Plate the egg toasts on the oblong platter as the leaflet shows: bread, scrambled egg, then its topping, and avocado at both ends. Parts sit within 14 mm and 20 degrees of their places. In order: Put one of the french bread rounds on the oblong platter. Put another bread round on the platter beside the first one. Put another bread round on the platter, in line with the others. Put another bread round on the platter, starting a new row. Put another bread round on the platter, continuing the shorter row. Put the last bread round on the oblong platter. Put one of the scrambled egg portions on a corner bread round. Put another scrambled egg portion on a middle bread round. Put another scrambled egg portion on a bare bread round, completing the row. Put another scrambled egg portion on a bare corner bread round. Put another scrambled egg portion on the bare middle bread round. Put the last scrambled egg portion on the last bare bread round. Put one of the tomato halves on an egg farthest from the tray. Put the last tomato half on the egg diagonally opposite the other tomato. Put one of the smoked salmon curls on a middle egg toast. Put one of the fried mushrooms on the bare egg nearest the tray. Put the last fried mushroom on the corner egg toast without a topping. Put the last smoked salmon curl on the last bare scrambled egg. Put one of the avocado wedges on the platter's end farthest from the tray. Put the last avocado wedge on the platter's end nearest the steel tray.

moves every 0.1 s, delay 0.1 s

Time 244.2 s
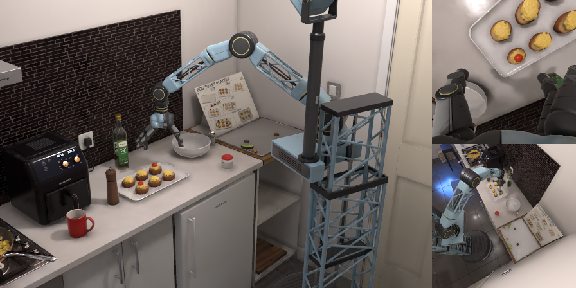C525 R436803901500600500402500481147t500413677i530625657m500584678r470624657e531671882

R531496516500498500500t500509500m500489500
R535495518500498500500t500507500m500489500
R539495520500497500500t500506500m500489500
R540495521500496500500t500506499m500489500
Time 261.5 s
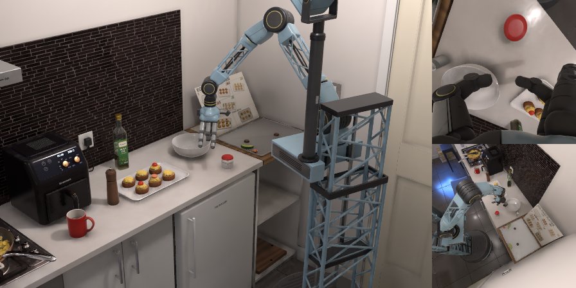C525 R494804926499600500488500401044t500465658i530620661m500532660r470624657e571651910

R543500539500503499500
R542500539500504500500
R542501539500504500500
R542503539500503499500
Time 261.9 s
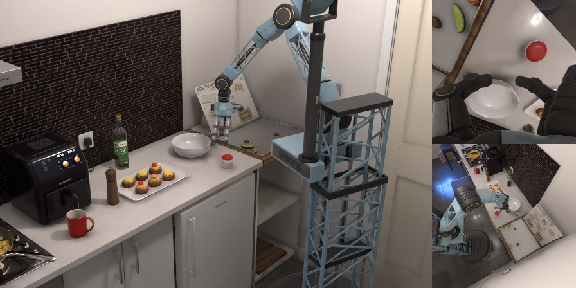C525 R512804942499600500483500401044t500465658i530624657m500532660r470625657e583649915

R542504539500503499500
R543505539501503500500
R543506539501503500500
R542507538500503500500
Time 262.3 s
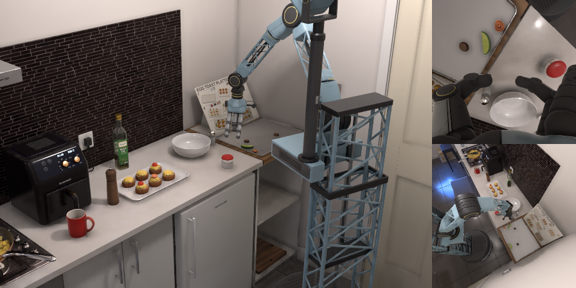C525 R529806958500600500479500402044t500465658i530624657m500532660r470625657e594649921

R541508538500503499500
R542509539500503499500
R542511538500503500500
R542513538501504500500
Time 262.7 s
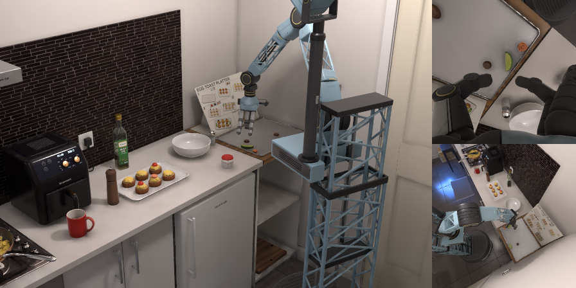C525 R546810974500600499475499403044t500465658i530624657m500532660r470625657e604652928

R541514538501504500500
R540515536
R540517537500502500500
R540519536500503500500
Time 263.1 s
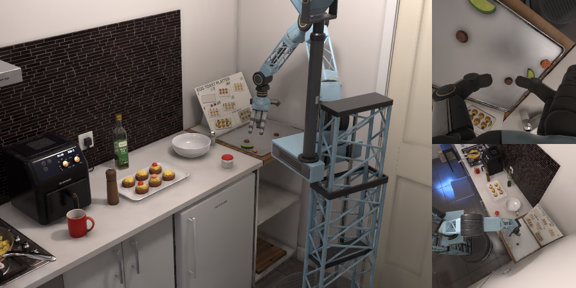C525 R563816990500600499471499404044t500465658i530624657m500532660r470625657e614657935

R539521536
R535521533501502499500
R531522528
R524521522
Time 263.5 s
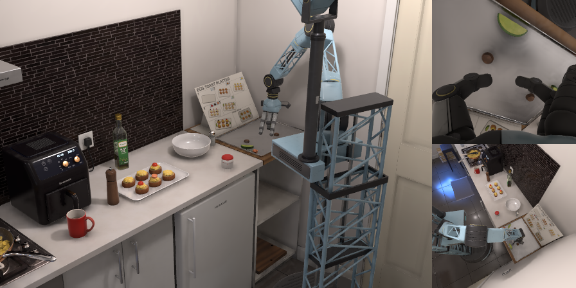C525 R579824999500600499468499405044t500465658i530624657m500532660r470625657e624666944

R519520517
R512517511
R506514505
R502508502
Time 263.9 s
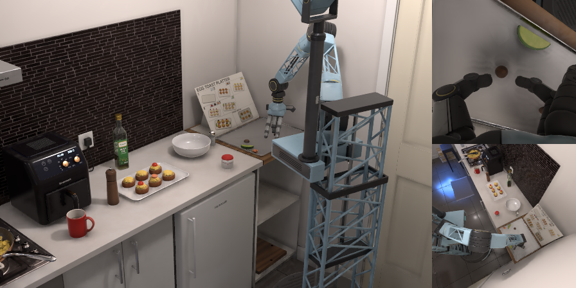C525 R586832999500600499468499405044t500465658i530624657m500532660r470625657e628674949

hold
hold
hold
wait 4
R500501500
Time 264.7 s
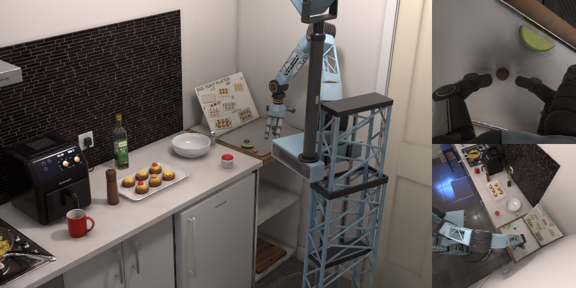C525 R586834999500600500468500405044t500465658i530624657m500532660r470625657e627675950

R500502502
R501504503
R501505502
R501505501
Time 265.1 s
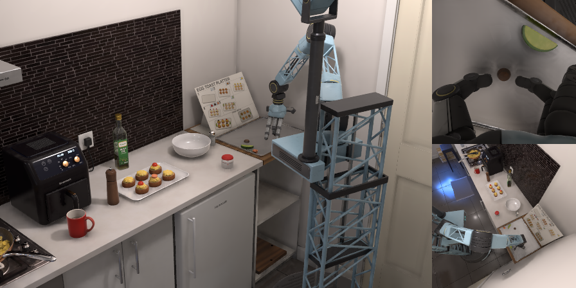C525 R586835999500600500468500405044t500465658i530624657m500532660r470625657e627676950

R500505500
R500505500
R500506500
R500505500
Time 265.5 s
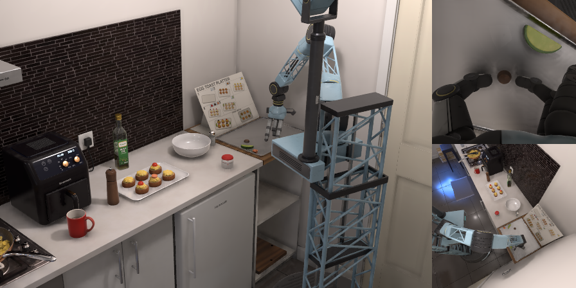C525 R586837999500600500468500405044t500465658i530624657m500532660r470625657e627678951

R500504500
R500502500
hold
hold
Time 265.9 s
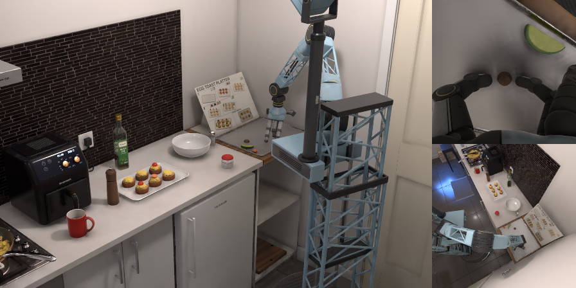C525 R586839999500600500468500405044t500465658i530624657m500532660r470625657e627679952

Rt500503500m500498500
Rt500507500m500495500
hold
Rm500495500
Rt500503500m500495500
Rt500503500m500495500
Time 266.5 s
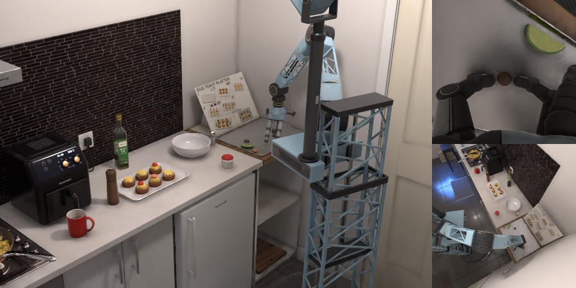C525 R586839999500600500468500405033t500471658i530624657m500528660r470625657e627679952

Rm500495500
Rt500503499m500495500
Rt500503499m500495500
Rt500500499m500499499
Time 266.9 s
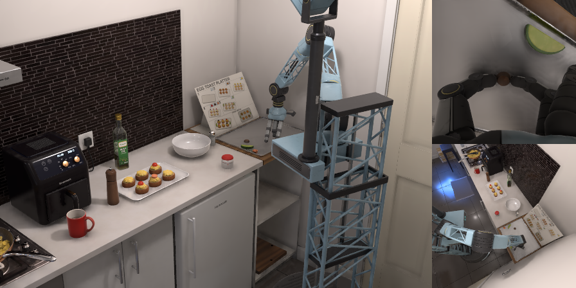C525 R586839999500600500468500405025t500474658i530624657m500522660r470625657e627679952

Rt500500499i500497502m500498498r500495504
Ri500495504r500493506
Rt500502499i500494505m500497499r500493506
Ri500492506r500492506
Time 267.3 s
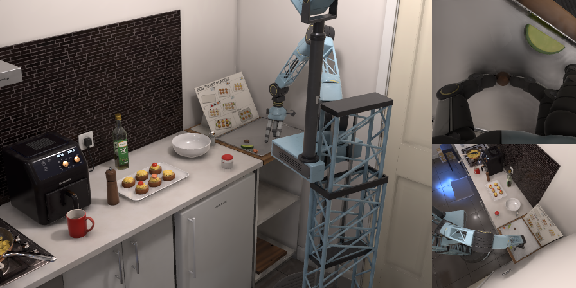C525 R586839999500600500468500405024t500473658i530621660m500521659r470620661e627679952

Ri500492506r500492506
Ri500493505r500493505
R500501500i500493505r500493505
R500500500
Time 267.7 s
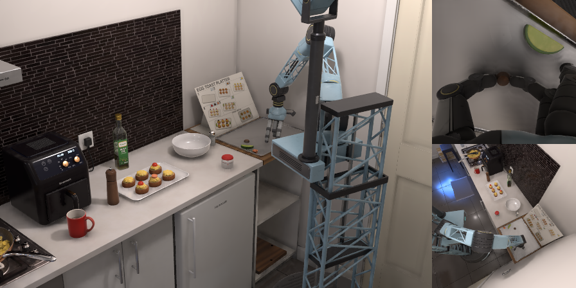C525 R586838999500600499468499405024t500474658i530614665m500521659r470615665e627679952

R499493500i500494504r500494504
R498485499
R492475493
R485469487
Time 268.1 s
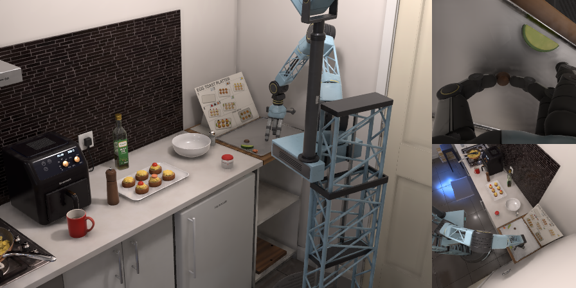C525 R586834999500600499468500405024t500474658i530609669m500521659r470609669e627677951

R476468479
R469470471500500500500e481471478
R463474466500499500500
R460477464
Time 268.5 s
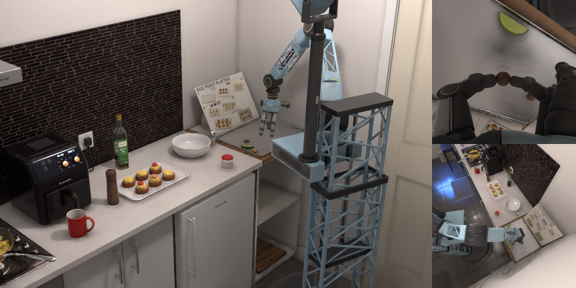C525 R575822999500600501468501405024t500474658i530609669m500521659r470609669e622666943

R459481464499499500500
R459484463499498500500
R458486462
R458486462500498500500
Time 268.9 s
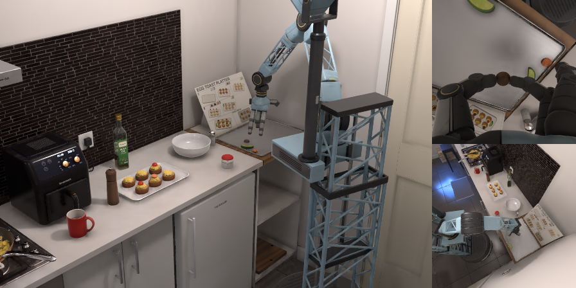C525 R558814986500600500470500405024t500474658i530609669m500521659r470609669e613657935

R458488462
R458490462499498500500
R457492462499498501500
R457493461499498501500
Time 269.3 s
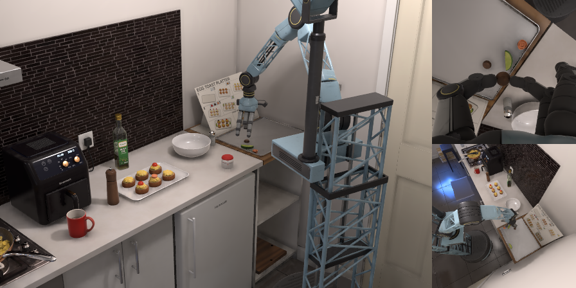C525 R541809970500600500472501404024t500474658i530609669m500521659r470609669e602652927

R458494460500498500500
R457495461500498500500
R457497461499498500500
R457498462499498500500
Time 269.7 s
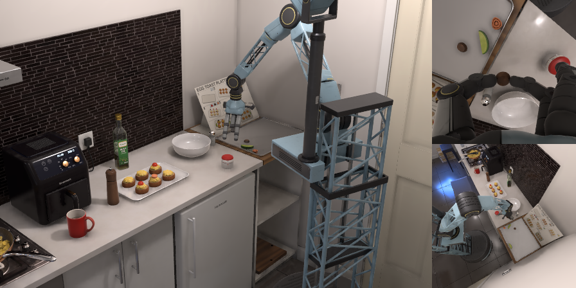C525 R523807954500600500475501403024t500474658i530609669m500521659r470609669e591650921

R458499462
R457500461500498501500
R457501460500498501500
R458502461500498501500
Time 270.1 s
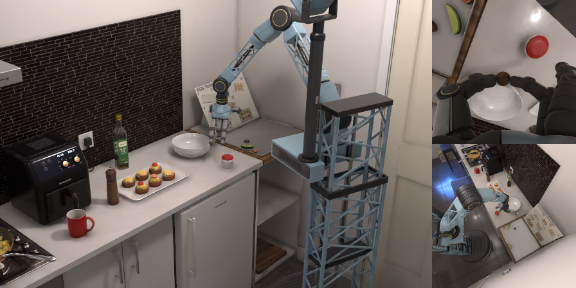C525 R505807938500600500477500403024t500474658i530609669m500521659r470609669e580651915

R457503461500498500500
R458503461499498500500
R458504461
R458505461500498501500
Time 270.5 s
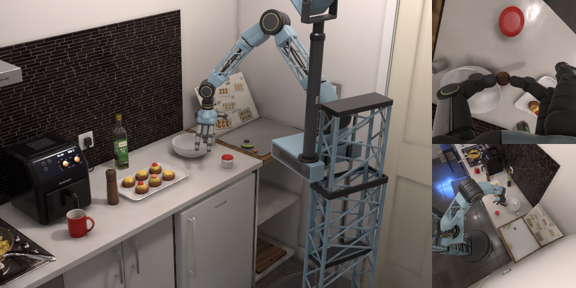C525 R487808922500600500479500402024t500474658i530609669m500521659r470609669e567654910

R457506461
R457507461500498500500
R459508461500498500500e466516480
R459509461500498501500
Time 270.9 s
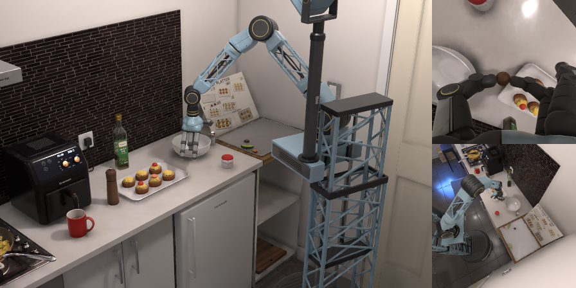C525 R470811905501600500482500402024t500474658i530609669m500521659r470609669e554660904

R458510461
R459511462500499501500
R462513466
R467514469500499501500
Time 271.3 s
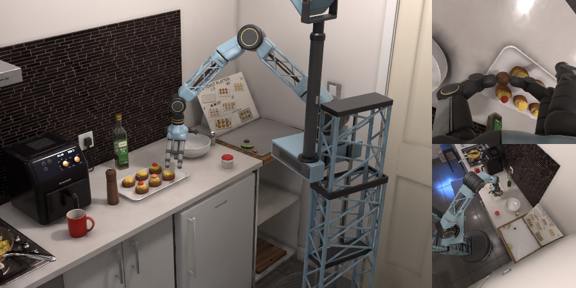C525 R452815890500600500483500401024t500474658i530609669m500521659r470609669e540668895

R474516475
R480517481500499501500
R488516489
R495514495
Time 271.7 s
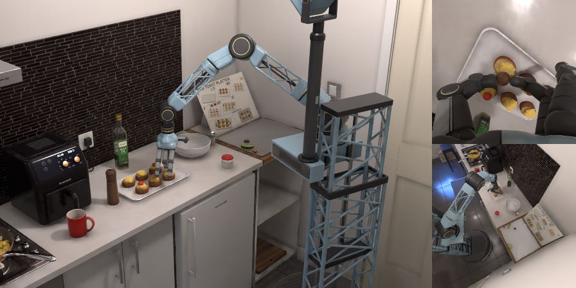C525 R442822880500600500484500401024t500474658i530609669m500521659r470609669e530677890

R499508499
hold
hold
hold
hold
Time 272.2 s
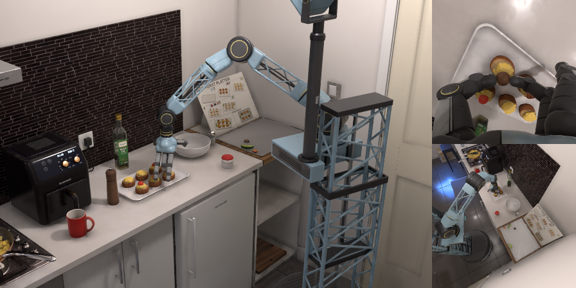C525 R441825879500600500485500401024t500474658i530609669m500521659r470609669e528680889

R500500500
R500502500
R500504500
R501505500
R501505500
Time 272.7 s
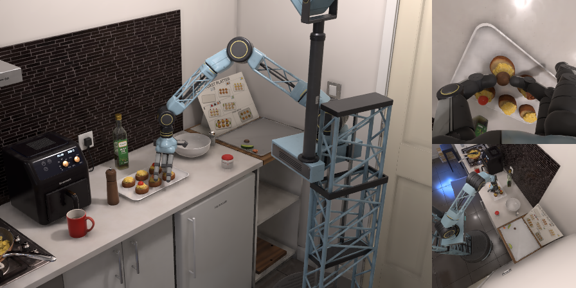C525 R441826879500600500485500401024t500474658i530609669m500521659r470609669e527680889

R501504500
R500503500
hold
R501499500
hold
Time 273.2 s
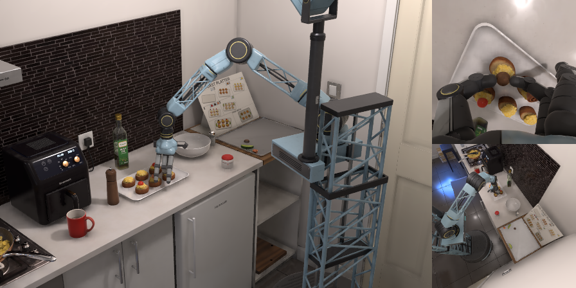C525 R441828879500600500485500401024t500474658i530609669m500521659r470609669e527681889

R500500500
hold
hold
hold
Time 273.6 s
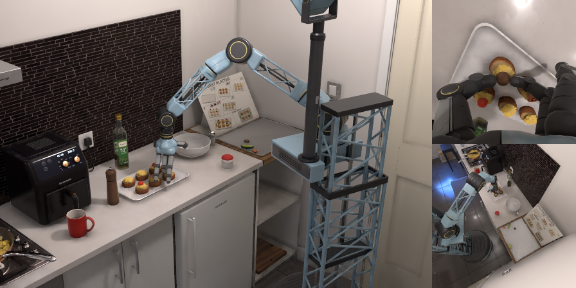C525 R441828879500600500485500401024t500474658i530609669m500521659r470609669e527681889

Rt500501500m500498499
R500499500t500501500m500499500
Rt500499500m500501500
hold
Rt500498500m500502500
Rt500497500i500504498m500504500r500504498
Rt500496500i500510493m500506500r500510493
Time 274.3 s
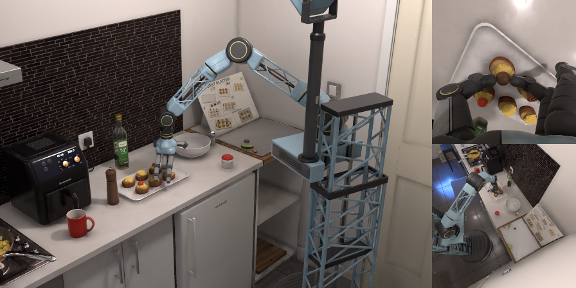C525 R441828879500600500485500401026t500473658i530609669m500522660r470609669e527681889

Ri500512491r500512491
Rt500498500i500510492r500509492
R501499500t500500501i500507494r500507494
R502494501t500497500i500504496m500504500
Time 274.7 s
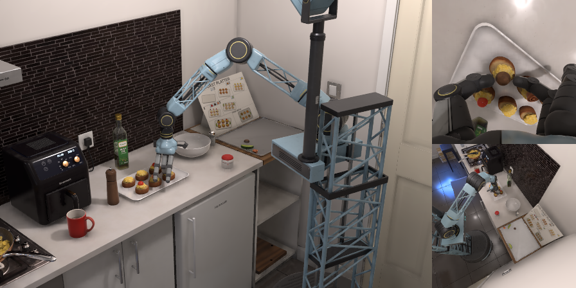C525 R441828879500600500485500401035t500470658i530621660m500527660r470620660e527681889

R503488503t500496500i500503497m500505500r500503497
R508482508
R514479513500501499500r500501499
R521480521500503499500
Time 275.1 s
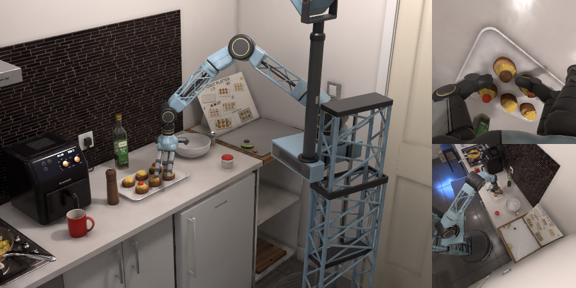C525 R443822881500600500484500401042t500466658i530624657m500532660r470624657e529677890

R527483528500505500500
R533488532500508500500
R535491534500510500500
R535494535500513499500
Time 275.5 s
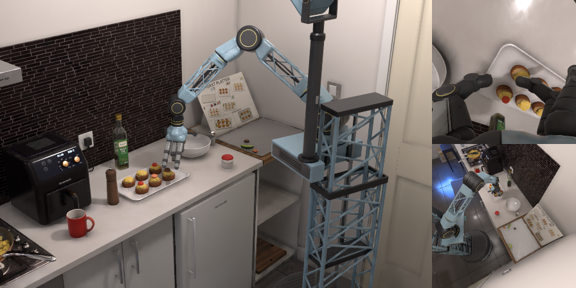C525 R457816894499600500474500404043t500466658i530624657m500532660r470625657e541666896

R535496535499516499500
R536497535499518500500
R536497536500518500500
R536496535500519499500
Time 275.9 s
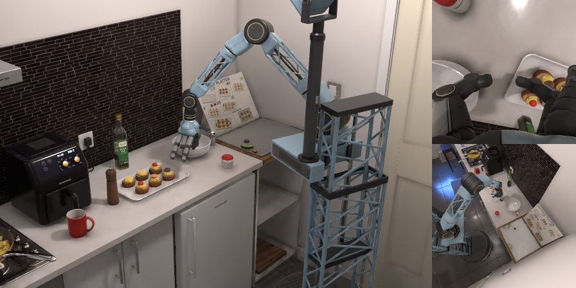C525 R470814907499600500454499411043t500466658i530624657m500532660r470625657e548662899

R535496535500519499500
R535495536500519500500
R535493536500519500500
R535491535500519499500
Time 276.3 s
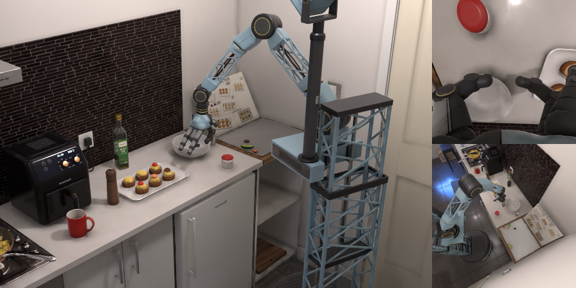C525 R484812922499600500431499427043t500466658i530624657m500532660r470625657e557656903

R535490534500519499500
R536490534500519500500
R536490534500519500500
R536491534500519500500
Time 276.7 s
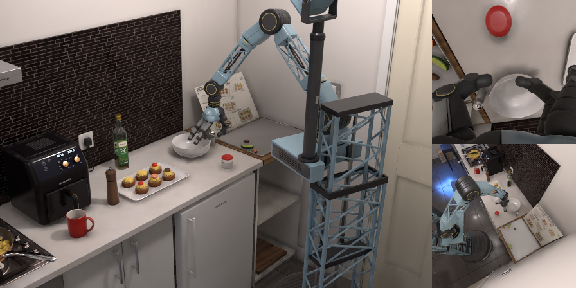C525 R499808936499600500414499449043t500466658i530624657m500532660r470625657e566651905

R535492534500519500500
R536493534500519499500
R536494534500519499500
R535495535500518500500
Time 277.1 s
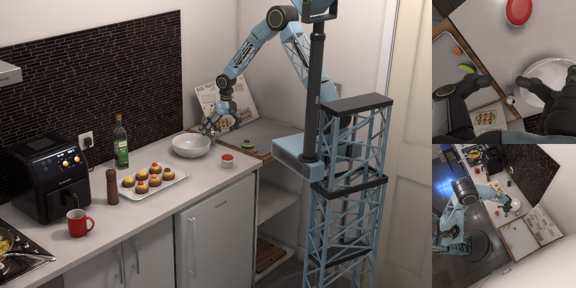C525 R514805950500600500403500475043t500466658i530624657m500532660r470625657e575648908

R535496535500518500500
R535498536500519500500
R534501537500519499500
R533504537500519499500
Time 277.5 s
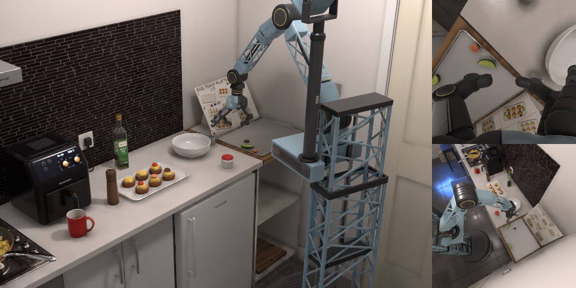C525 R528804965499600500400499502043t500466658i530624657m500532660r470625657e582647911

R532506538500519500500
R530511538500518500500
R526518536501517500500
R515530528501515500500
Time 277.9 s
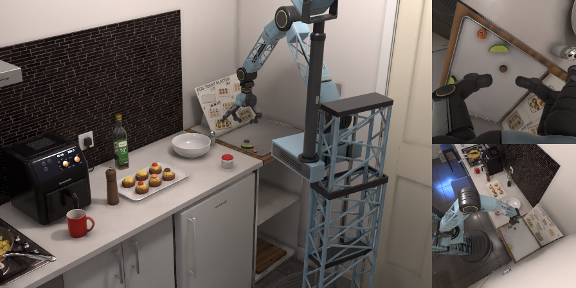C525 R541808981500600499404500529043t500466658i530624657m500532660r470625657e585650918

R506538518501513500500
R501540509500510500500
R498537504501508500500
R498531501501504500500
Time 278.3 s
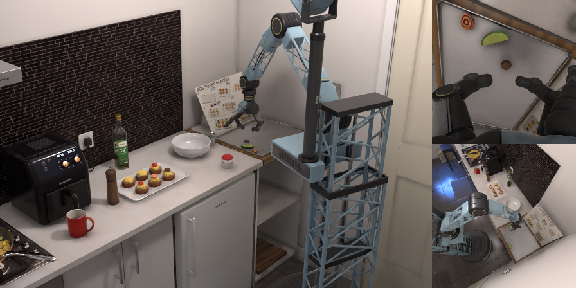C525 R544823988500600499411500546043t500466658i530624657m500532660r470625657e582660928

R499525500501502500500
R500519500
R500514500
hold
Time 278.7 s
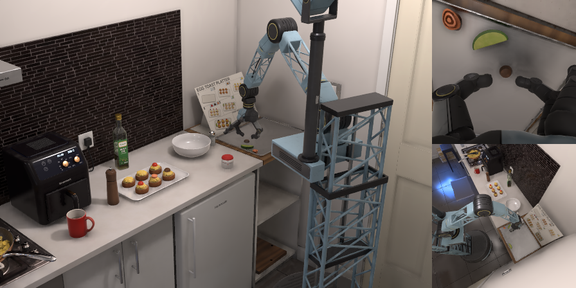C525 R544833988500600500413500549043t500466658i530624657m500532660r470625657e578667932

R500502500
hold
hold
hold
